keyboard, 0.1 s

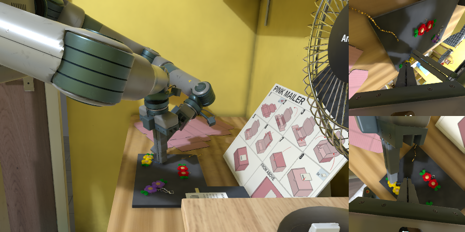R -21 384 796, 10 98 19, 65 8 -75, 2. L -44 377 839, -61 64 -47, 8 -54 -84, 2. Base. Camera 416, 1 30 96, 100 -5 0

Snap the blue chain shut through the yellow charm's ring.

R> a2 r1 q7 l3 z2 L> d1 s2 k4 e5 l3 x2
